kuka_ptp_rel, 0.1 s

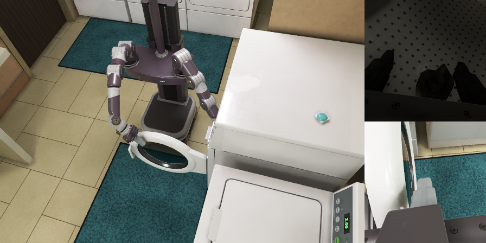R joints -15 58 13 52 52 52 -112, 599 100 756, 7 66 -75, 99 5 13, 0. L joints 54 120 3 29 -88 52 -47, 189 672 405, -49 67 -55, 86 48 -18, 94. Torso joints 525. Camera 1342 686 2280, -52 -22 -83, -29 95 -7

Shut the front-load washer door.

; hold
